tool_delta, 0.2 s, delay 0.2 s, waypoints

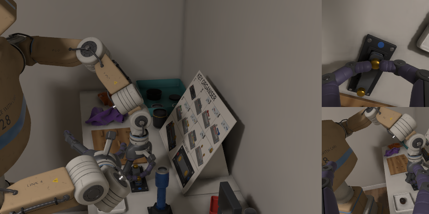R -146 584 982, -24 7 97, 92 33 20, 126, tips 0 -74 146, 0 74 147. L -48 870 1222, 0 100 1, -81 0 -58, 10, tips 0 14 129, 0 -13 129. Base. Camera 1716, 1 44 90, 100 -3 0

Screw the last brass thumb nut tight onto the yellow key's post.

R500500500500500500500 L500501501500500494499t500501500i500499500 B500500500
